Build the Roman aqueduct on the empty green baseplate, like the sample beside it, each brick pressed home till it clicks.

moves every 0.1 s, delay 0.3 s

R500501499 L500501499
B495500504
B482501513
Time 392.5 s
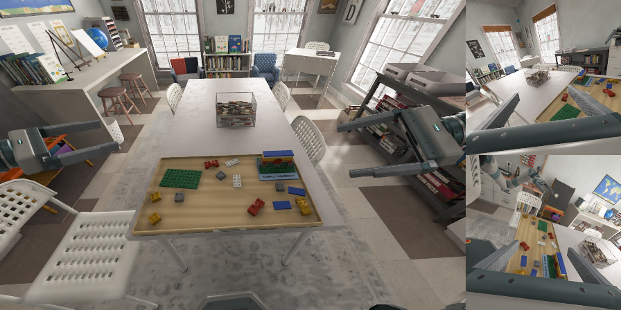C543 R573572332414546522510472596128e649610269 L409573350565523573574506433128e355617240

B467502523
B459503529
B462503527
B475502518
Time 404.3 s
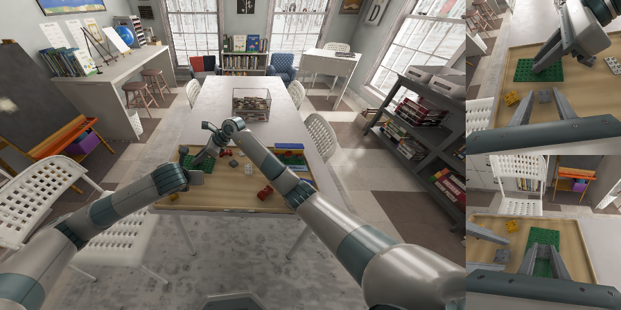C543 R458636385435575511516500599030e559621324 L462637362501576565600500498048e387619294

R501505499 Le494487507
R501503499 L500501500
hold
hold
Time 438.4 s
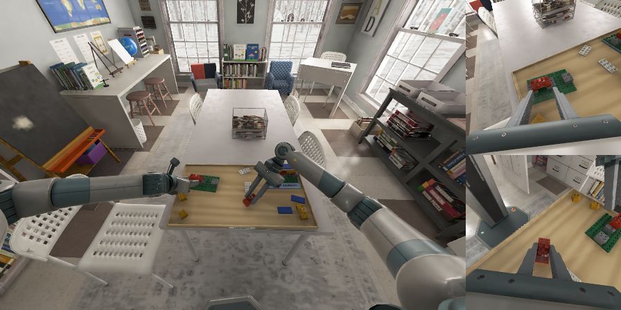C543 R518666353447578465445500584030e606622309 L452659371523575562594501465048e364584294

R450492532501525500500 L494507450497523501500e479473479
R449493532501525500500 L494508454498520501500e484476483
R449495532501525500500 L495509459498517501500
R450498531501524501500 L496509469499511501500
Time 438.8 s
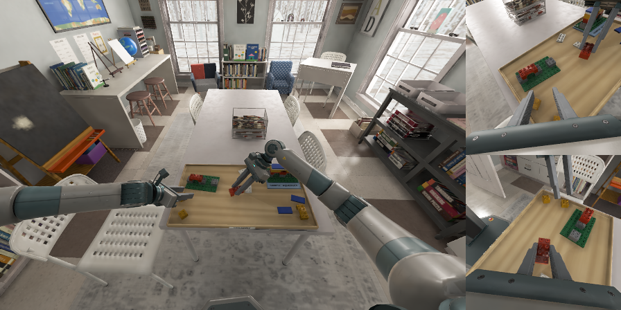C543 R500662365439577483473500596030e595625313 L450661354539577551579501439048e353576283

R452501529501523501500 L497510478
R457504525501519501500 L499507487
R463507520500514500500
R473509514 L501502497
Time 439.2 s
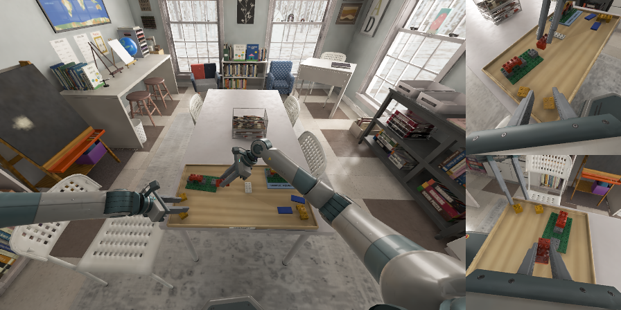C543 R485661374437578498496500600030e586626315 L448663343546578543568501427048e350573279

R481510509
R490508504
hold
hold
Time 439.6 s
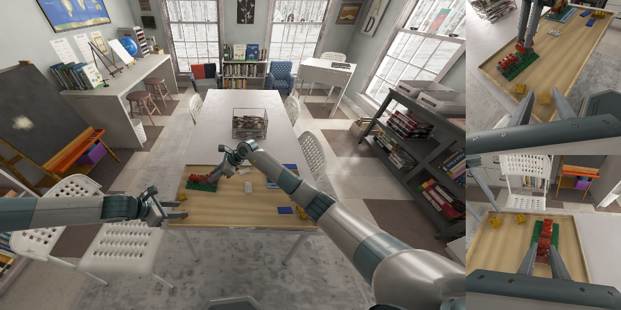C543 R472663381437578509514500599030e574627317 L448665339547578542567500425048e350574277

hold
hold
hold
hold
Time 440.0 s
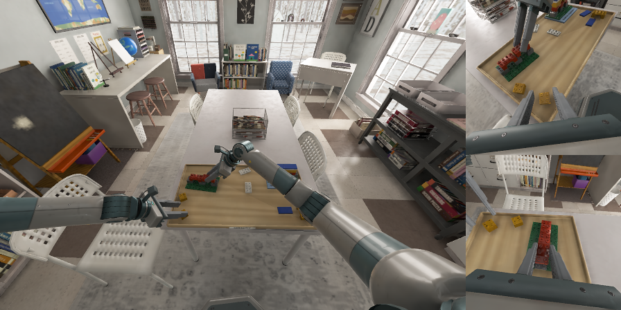C543 R470664382437577509515500599030e573627317 L448665339546578542567500425048e350574277

R502500499
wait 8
R499502500 L501504500
R497503501 L501507500
R497503501 L502510501
R498503500 L502511500
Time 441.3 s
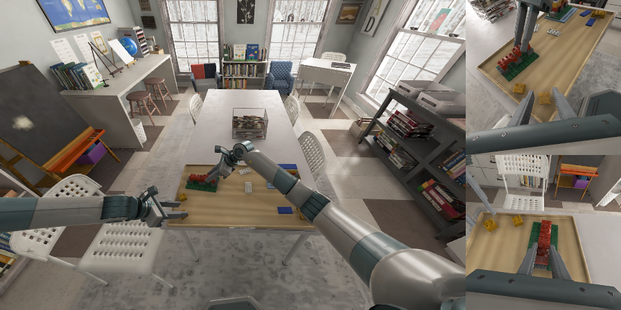C543 R470664382437578509515500599030e573627317 L448665339546578542567500425048e350574277

L502511500
R500502499 L501511500
R500504499e496502499 L501511500e501508499
R500507499e495503498 L501510500e501509498
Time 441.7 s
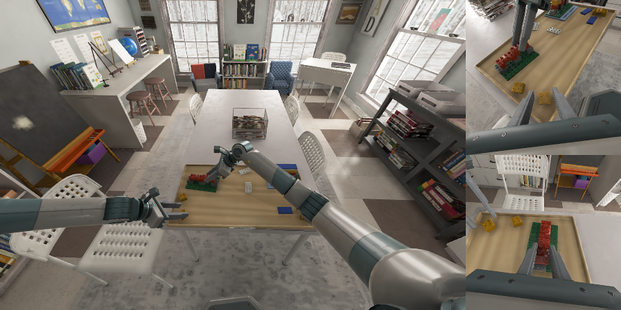C543 R469665383437578509515500599030e572627317 L448668340547578542567500425048e350576278

R501512499 L501508499e501508498
R501517499 L501507499e501504500
R501523499 L501505500e501502501
R501526499 L501505500e500500501
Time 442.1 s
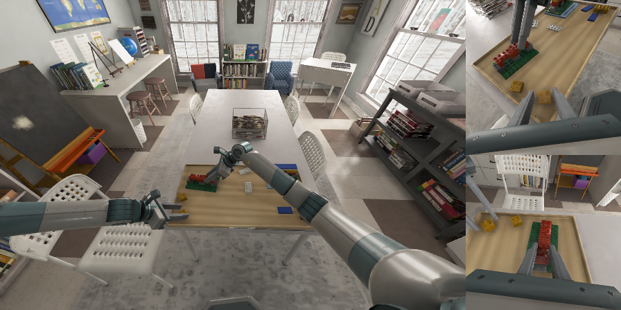C543 R469666383437577509515500599030e571628317 L448671340547578542567500425048e351579277

R501522499 Le500501500
R501518499 L500504501
R502511499 L500503501
R501505499
